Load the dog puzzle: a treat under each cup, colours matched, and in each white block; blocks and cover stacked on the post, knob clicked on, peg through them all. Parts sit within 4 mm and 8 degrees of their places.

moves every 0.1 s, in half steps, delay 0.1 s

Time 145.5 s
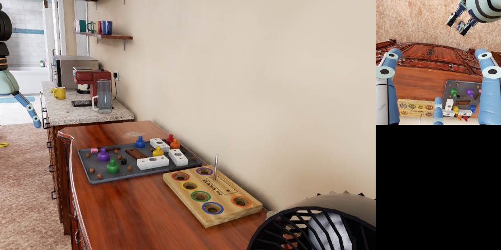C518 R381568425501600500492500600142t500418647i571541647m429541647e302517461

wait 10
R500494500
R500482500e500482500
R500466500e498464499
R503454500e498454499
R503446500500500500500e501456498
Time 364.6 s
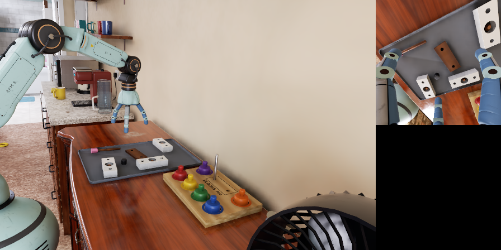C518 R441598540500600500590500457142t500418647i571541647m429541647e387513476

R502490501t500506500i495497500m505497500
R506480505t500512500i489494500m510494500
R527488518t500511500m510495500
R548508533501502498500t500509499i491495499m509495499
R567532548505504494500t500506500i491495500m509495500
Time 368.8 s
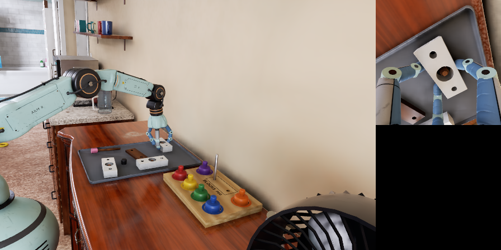C518 R473627563512599507586493450057t500466646i536521647m470516646e409550494

R500472500
R502454501m510501497
R502442501
R500440500
R500444500t500507498i484491496m509496497
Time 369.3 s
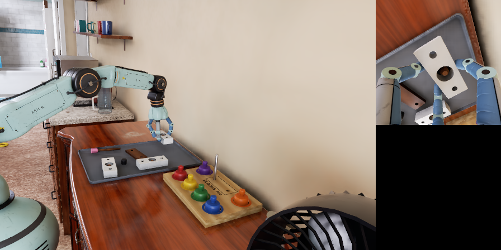C518 R473616563511599506586493450057t500466646i537521647m470516645e410550494

R500458500
R500472500
R500486500
hold
Ri485490496m509500498
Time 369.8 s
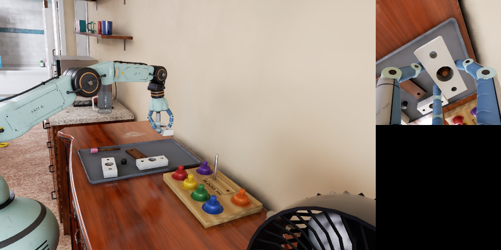C518 R473607563511599506586493450056t500466646i536521647m471514645e410549493

hold
B499501500
B493504500
B483511500
Ri485489496m509500498 B471520500
B461526500
B455530501
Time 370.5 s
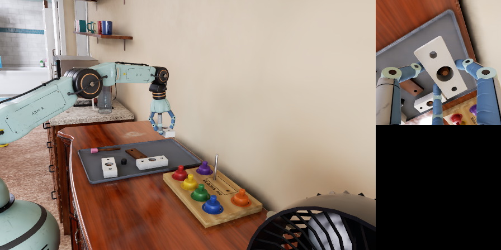C518 R477608557512599506586493450056t500466646i536521647m471514645e413549486

Rt500507498i485489496m509501498 B454530501
B457528500
B464524500
B473518500
B485510500
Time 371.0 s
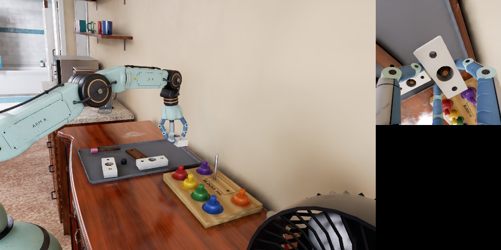C518 R491607530511599507587494450056t500466646i537521647m471515645e427549461

hold
hold
hold
hold
Ri485489496m510502499
